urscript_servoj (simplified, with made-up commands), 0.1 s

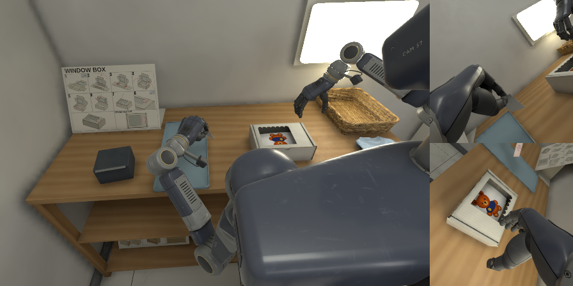R joints 29 94 -72 63 105 -89 -51, 560 -121 934, 4 -17 -98, 5 98 -17, 76, tips 15 1 125, 21 92 126, 4 92 125, -12 93 121, -27 92 108. L joints 63 21 -18 112 81 -77 -45, 476 304 933, 66 -36 -66, -58 31 -75, 0, tips 15 -42 123, 17 -51 125, 6 -45 63, -10 -43 56, -22 -42 51. Torso joints 435. Base. Camera -138 299 1400, 76 -3 -65, -6 -100 -2
right: servoj([0.5122, 1.6332, -1.2606, 1.1066, 1.8371, -1.5459, -0.8981])
right: rq_move(54)
right: set_thumb([0.015, 0.001, 0.125])
right: set_index([0.021, 0.092, 0.126])
right: set_middle([0.004, 0.092, 0.125])
right: set_ring([-0.012, 0.093, 0.121])
right: set_little([-0.027, 0.092, 0.108])
left: servoj([1.0946, 0.3733, -0.3116, 1.9536, 1.4154, -1.3502, -0.7832])
left: rq_move(255)
left: set_thumb([0.015, -0.042, 0.123])
left: set_index([0.017, -0.051, 0.125])
left: set_middle([0.006, -0.045, 0.063])
left: set_ring([-0.010, -0.043, 0.056])
left: set_little([-0.022, -0.042, 0.051])
set_torso([0.435])
set_base([0.000, 0.000, 0.0000])

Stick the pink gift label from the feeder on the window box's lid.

right: rq_move(55)
right: set_index([0.021, 0.092, 0.125])
right: set_little([-0.028, 0.094, 0.107])
left: servoj([0.9920, 0.3991, -0.3600, 1.9368, 1.4013, -1.2829, -0.7686])
left: rq_move(254)
left: set_thumb([0.018, -0.055, 0.117])
left: set_index([0.021, -0.030, 0.115])
left: set_ring([-0.011, -0.042, 0.056])
set_base([0.000, 0.000, 0.0004])
